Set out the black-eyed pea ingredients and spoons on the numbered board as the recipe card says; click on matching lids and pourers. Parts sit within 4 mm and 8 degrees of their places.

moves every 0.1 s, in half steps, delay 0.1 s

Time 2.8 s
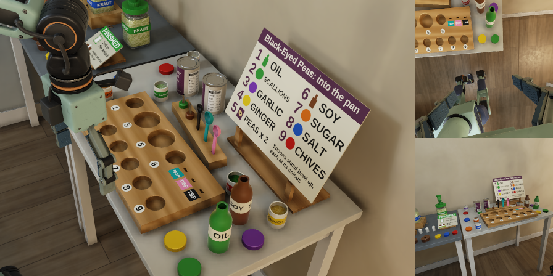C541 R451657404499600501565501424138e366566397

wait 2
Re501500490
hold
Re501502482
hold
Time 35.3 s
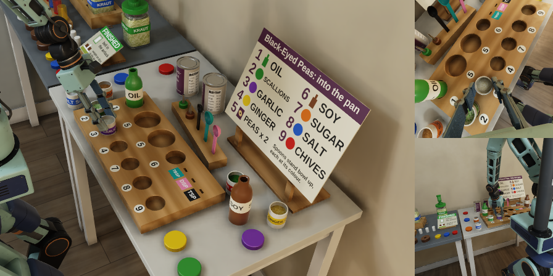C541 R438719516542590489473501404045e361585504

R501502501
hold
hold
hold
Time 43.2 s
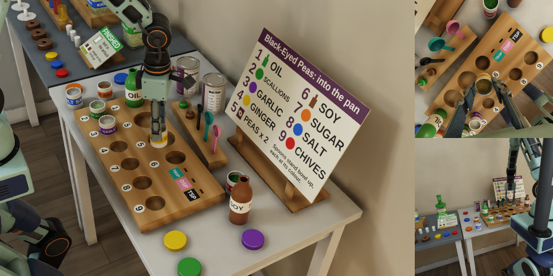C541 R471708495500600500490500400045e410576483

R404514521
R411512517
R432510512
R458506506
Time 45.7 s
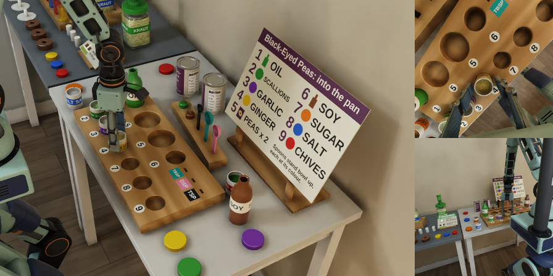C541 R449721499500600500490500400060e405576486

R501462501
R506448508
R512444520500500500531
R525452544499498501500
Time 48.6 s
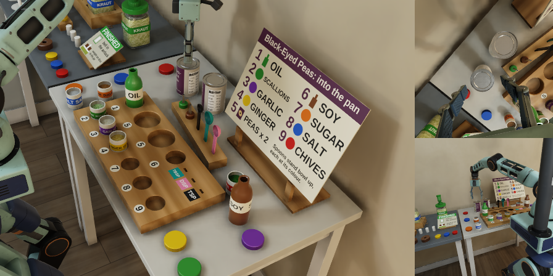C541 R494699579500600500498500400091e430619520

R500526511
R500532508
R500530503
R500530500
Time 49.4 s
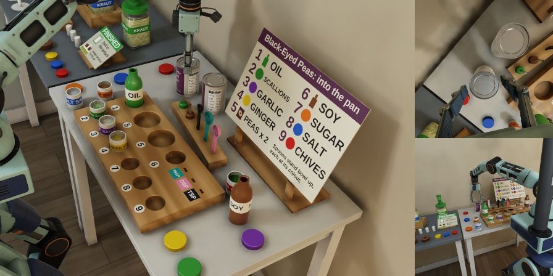C541 R494713581500600500498500400089e431625522

R500512500
hold
hold
R500486500
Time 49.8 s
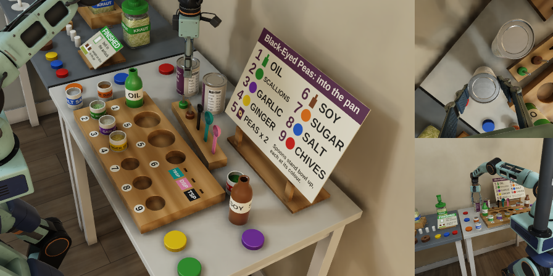C541 R494714581500600500498500400074e431625522

R499464496500500500492
R497436483
R491418463
R485420441
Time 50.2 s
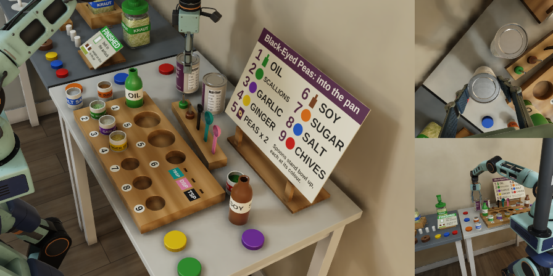C541 R494705578500600500498500400074e428616519

R478428422499498501500
R469442414e453414460
R464452411
R455472411
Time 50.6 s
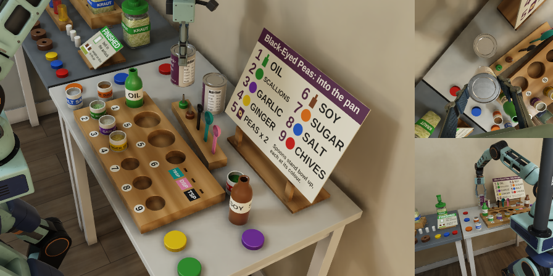C541 R488691561500600501499501400074e418596510

R451490410
R444510412
R440522421
R443532430
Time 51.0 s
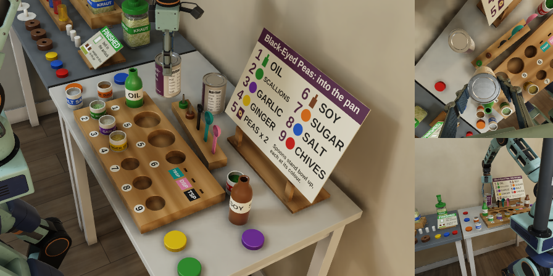C541 R477691542500600501499501400074e408583498

R446536441
R460528458
R471516475
R487506487
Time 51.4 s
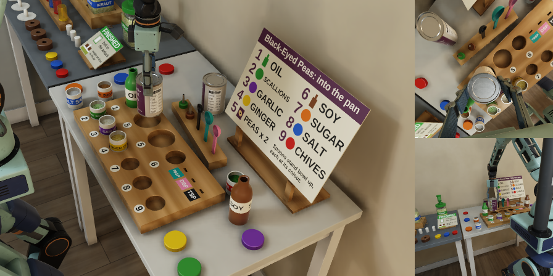C541 R467698531500600500499500400074e404578493

hold
hold
hold
hold
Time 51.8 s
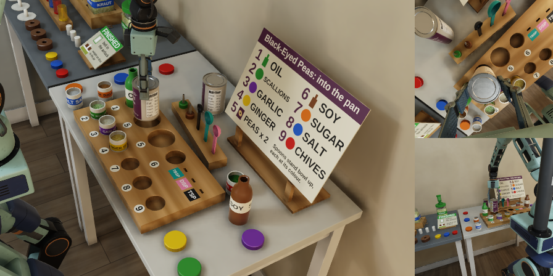C541 R466699530500600500499500400074e404578493

R501514501
R504530504
R503532503
R500524503
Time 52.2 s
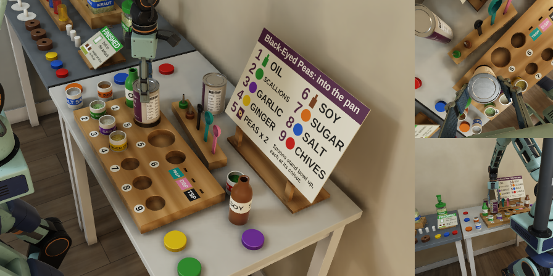C541 R467704530500600500499500400074e406581496

R497522500
R500522500
R500516500
R500506500
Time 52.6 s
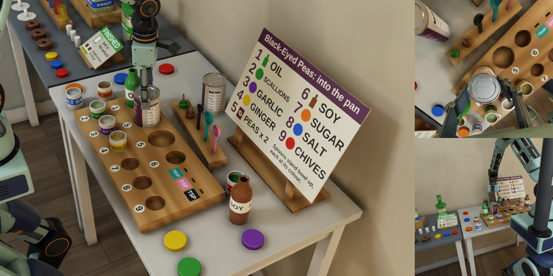C541 R466709530500600500499500400074e408582498

R500500500
R500502500500500500517
hold
hold
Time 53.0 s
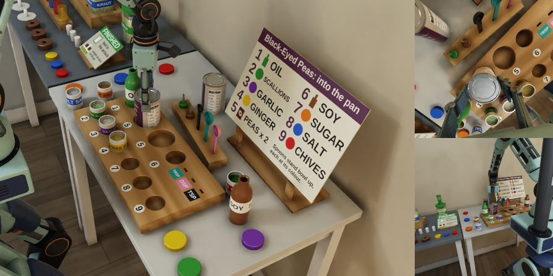C541 R467710530500600500499500400081e408583498

hold
hold
hold
R500484500
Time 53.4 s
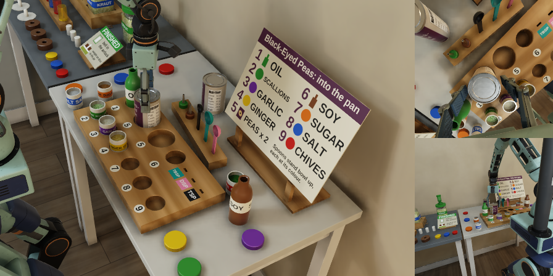C541 R466710530500600500499500400091e408583498

R501466501
R510452504501500499500
R520450508500500497500
R540464522500500494500e500506511
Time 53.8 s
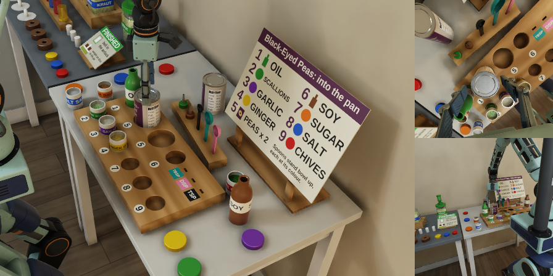C541 R469701531501600500499500400091e406580495

R560482536499500493500
R575496543499500493500
R587498546501500490500
R588500547500500489500
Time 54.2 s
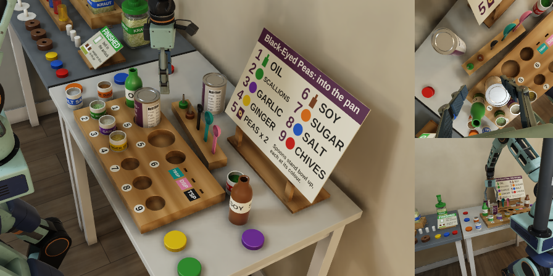C541 R484699540507600500499500400091e412587503

R587502548500500489500
R587502548501500487500
R588500547503500489500
R581500546503500489500
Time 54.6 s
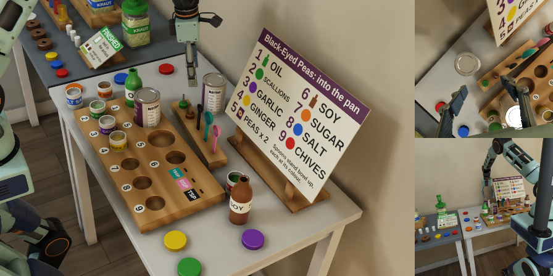C541 R503699551514599499499499400091e422599510

R568502539501500490500
R551500528501500493500
R537500519501500493500
R518500510501500496500
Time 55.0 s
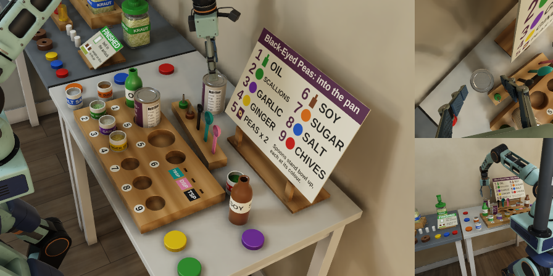C541 R515699557519598499499499400091e429608513

hold
hold
hold
hold
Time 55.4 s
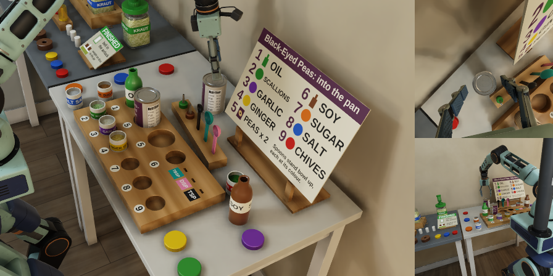C541 R516699558520598500499500400091e429608513

R499512501
R497524503
R497532503
R499530501
R500530500
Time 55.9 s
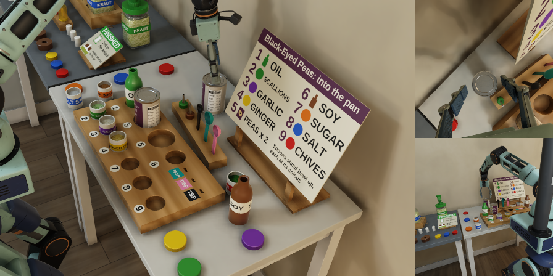C541 R515704558520598500499500400091e429610515

R500530500
R500532500
R500532500500500500476
R500524500
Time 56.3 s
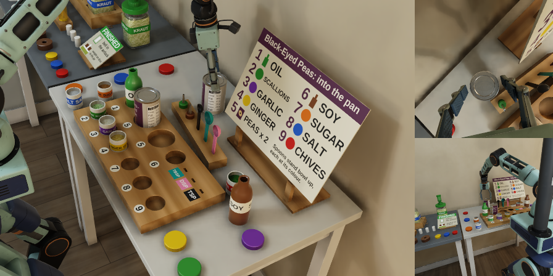C541 R515711558520598500499500400091e430613516

R500514500
hold
hold
hold
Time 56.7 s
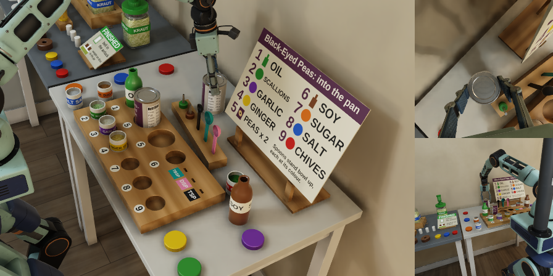C541 R515713558520598500499500400074e431614516

R500500500500500500492
hold
hold
R499480499
R496456493e486478495
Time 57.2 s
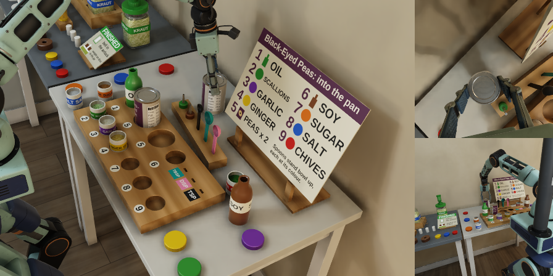C541 R515713558520598499499500400074e430613516

R493426479501502499500e477458486
R485408463501504499500
R478400448500506500500
R472402440499508501500
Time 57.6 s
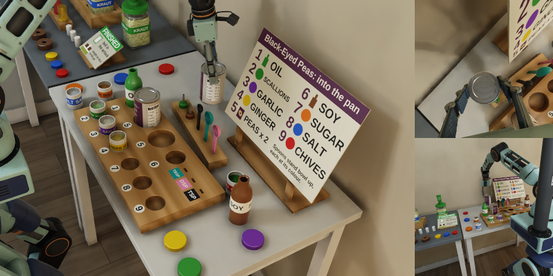C541 R512695551520598500496501400074e424601510

R468414438499508501500
R465424435500510500500
R454446427500512500500
R444474417499512501500
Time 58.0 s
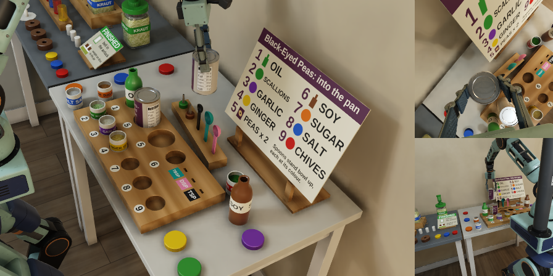C541 R504679536520598499489501401074e414587500

R433494415497512500500
R428508419499514501500
R431534430499512501500
R441558446499510501500e472484483
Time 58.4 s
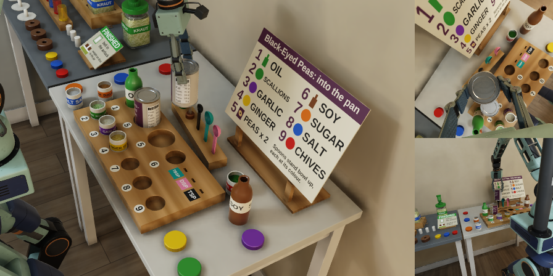C541 R489682519520598497479501402074e402576489

R446572455499508501500
R451568464499508501500
R461554471
R474534483499504501500
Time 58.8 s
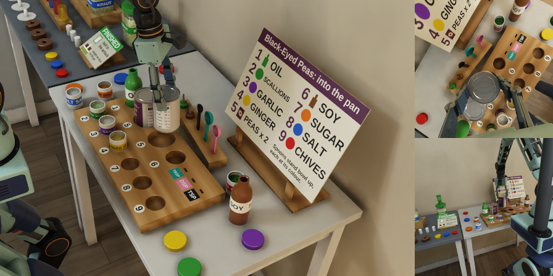C541 R479697510520598495474500403074e400575488

R487514493
hold
hold
hold
hold
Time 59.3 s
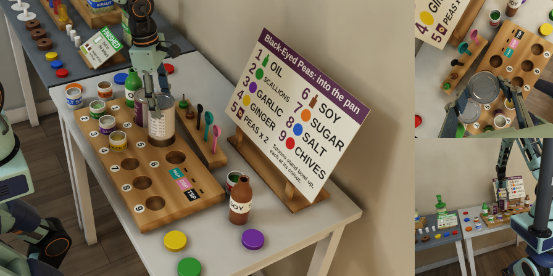C541 R478699510519598494473500404074e400576489

R499514499
R499528499
R500532500
R500524500
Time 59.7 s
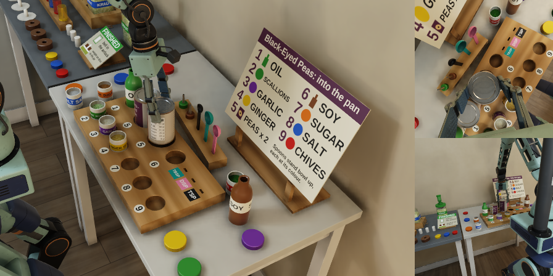C541 R478705509519598494473500404074e402577492

R500524500
R499522501
R500514500
R499506499
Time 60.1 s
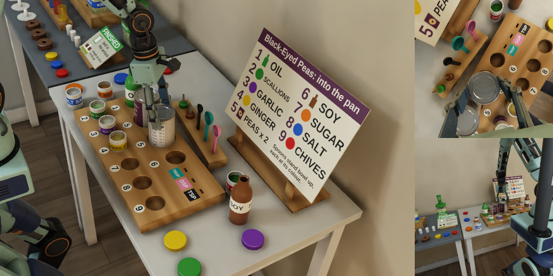C541 R478709509519598494473499404074e404579494

R500500500
R500502500501500501517
hold
R500500500
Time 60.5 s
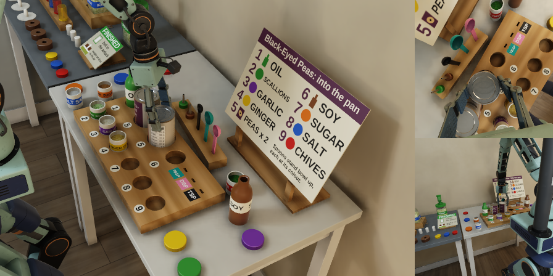C541 R478710509519598495473500404090e405579494

hold
hold
hold
R500482500
R500462500
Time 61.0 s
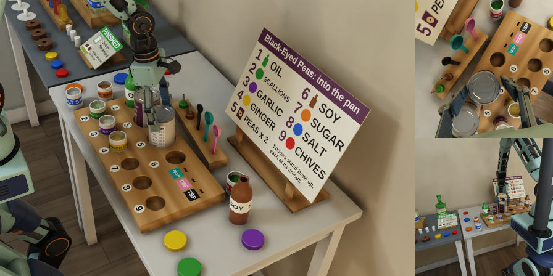C541 R478710509519598495473500404091e404579493

R499438499
R501424496500498500460
R508430489500496500460
R518450476499492501460
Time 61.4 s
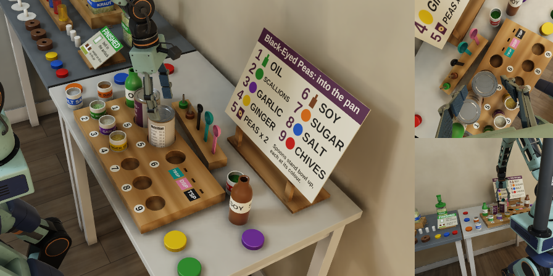C541 R478695509519598496474501403085e399574485

R536472457499486504462
R550488437500480506500
R560498427501474507500
R563502421501472507500
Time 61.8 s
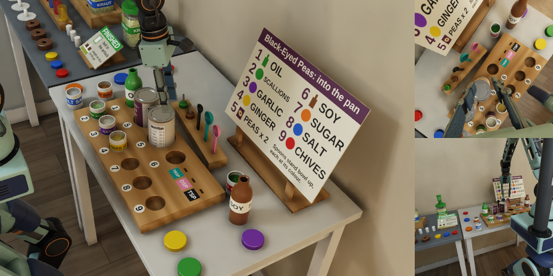C541 R487690498516599498486500401042e405573480

R566504421500472506500
R566502419499472507500
R564502420499472507500
R566502419500470506500
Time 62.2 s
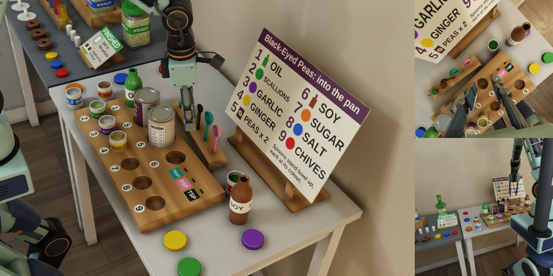C541 R501691481510599501507500400042e419577477

R564502420499472504500e565530485
R564502420497472506500
R566502419497472506500
R563502421497472506500
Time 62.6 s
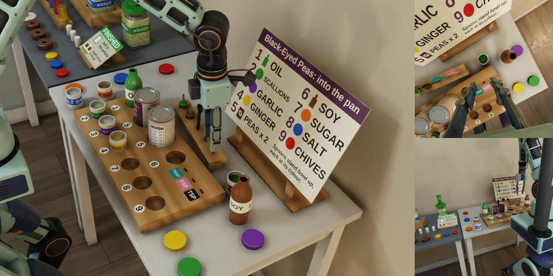C541 R515691463505600502529500404042e434585472

R557502427497474503500
R552502436497478503500
R539500449497484503500
R526500467499490501500
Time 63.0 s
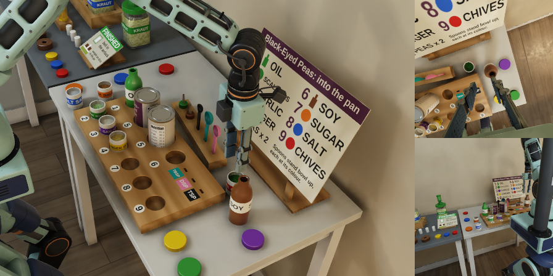C541 R528692447500600501547501412042e446593465

R510500487499494499500
R504500496499498499500
hold
hold
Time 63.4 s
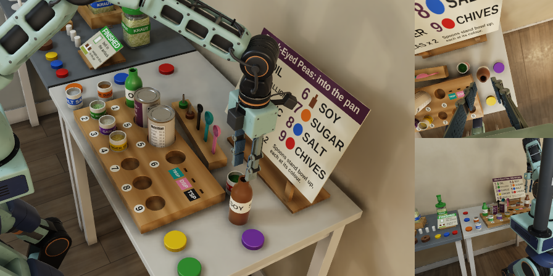C541 R529692445500600500549500413042e448595464

hold
hold
R503512503
R506524506
R504530504
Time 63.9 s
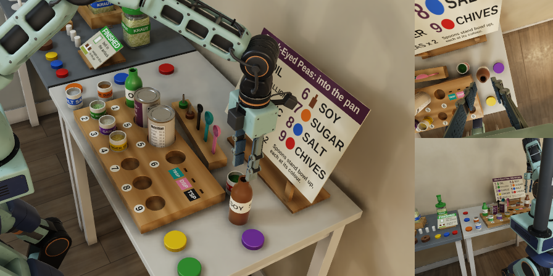C541 R530694446500600500549500413042e448596464

R501528501
R500532500
R500534500500500500476
R500524500
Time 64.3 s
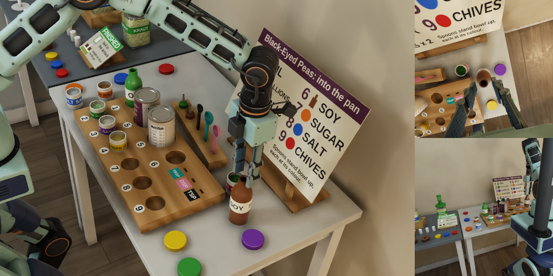C541 R530700446500600500549500413042e450598465

R500510500
hold
hold
hold
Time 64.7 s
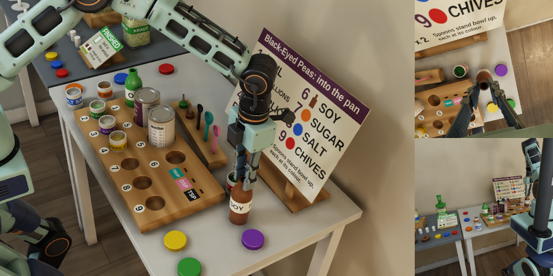C541 R530702446500600500549500413026e451598465

hold
R499484501500500500490
R494464503
R482444510
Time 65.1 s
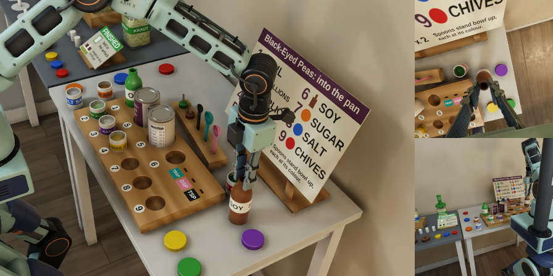C541 R530701446500600500549500413025e449597465

R463436520
R442446536e442450522
R430468549
R423486562
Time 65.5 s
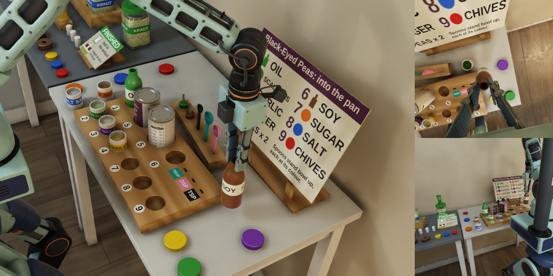C541 R518689454501600500549499413025e437586469

R424494566
R427498572
R432498576
R434498579
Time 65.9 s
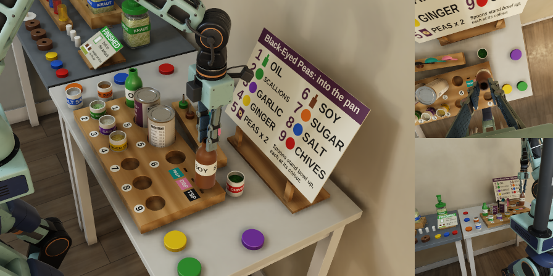C541 R504688467501600499549499413025e423578472

R442496580
R449498578
R458498571
R471498553
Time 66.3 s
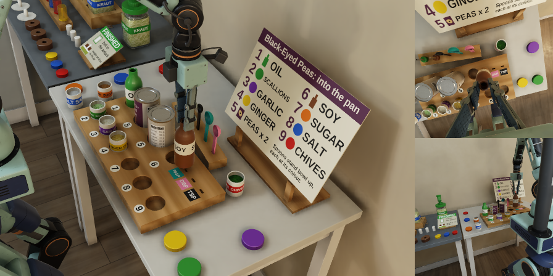C541 R492688484501600499549499413025e414575474

R482498536
R490498518
R497498506
hold
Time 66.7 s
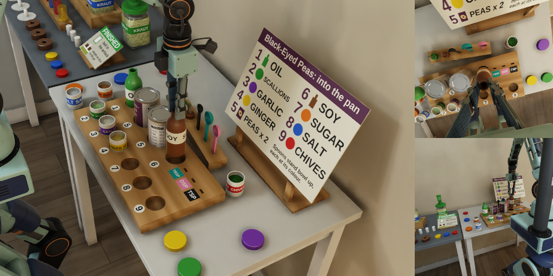C541 R488688490500600500549500413025e413575475

hold
hold
R501516501
R501532501
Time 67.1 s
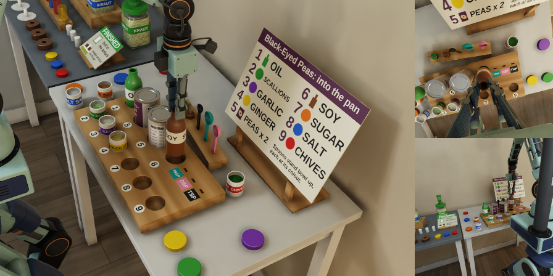C541 R489688490500600500549500413025e414575476

R501534501
R500528500e513508515
R500526500e510508515
R500524500
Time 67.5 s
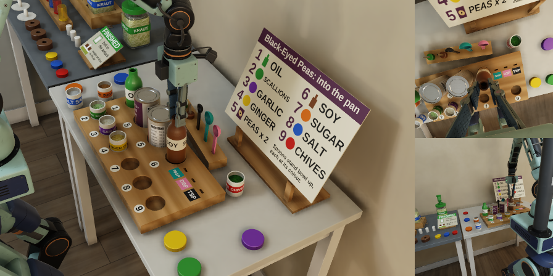C541 R489697491500600500549500413025e417577479

R500516500
R500506500
R500502500
R500502500500500500517
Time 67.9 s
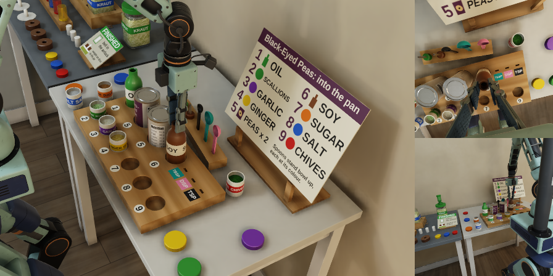C541 R489699491500600500549500413025e418578480

hold
hold
hold
hold
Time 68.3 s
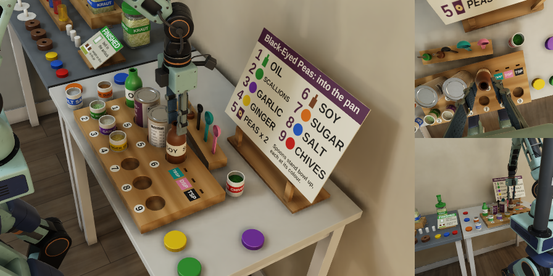C541 R489699491500600500549500413043e418578480

hold
R499482501
R496464504
R482458513
R466464529500498500518
